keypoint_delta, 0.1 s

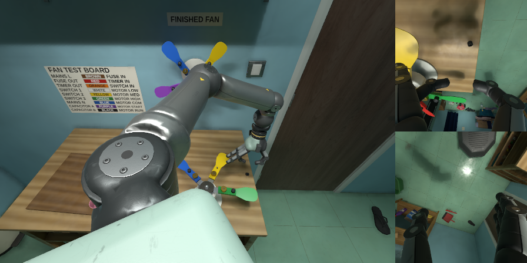R 538 329 -120, 0 100 0, -44 0 90, 126, tips 0 -75 145, 23 74 147, 0 74 147, -23 74 147. L 238 648 490, -9 97 -22, 99 6 -12, 40, tips 0 30 129, 23 -100 131, 0 -28 130, -23 -103 129. Base. Head 64 42. Camera 788, 0 67 74, 100 0 0

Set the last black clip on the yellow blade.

R500500500501501500501500500 L532508511499497489508497480t500500500i500497497m500500500r500500500 B500500500
